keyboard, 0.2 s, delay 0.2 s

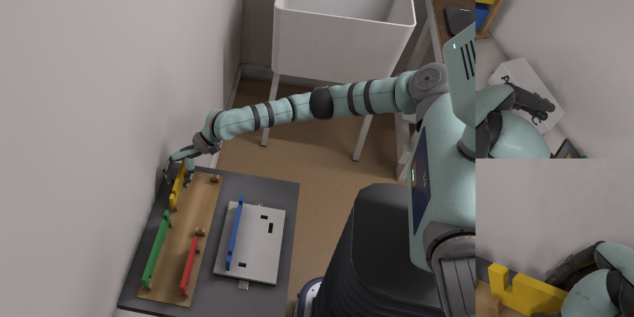R -122 977 726, -10 81 -58, -98 0 18, 27, tips 13 20 104, 18 59 105, 3 59 105. L 24 768 228, -48 15 86, 75 -44 49, 81, tips 13 10 103, 18 -89 104, 3 -89 105. Base. Camera 1032, 3 77 64, 100 -4 0

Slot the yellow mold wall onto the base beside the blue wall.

R> x27 thumb 2 8 -3 index 0 -4 -1 middle 0 -4 -1
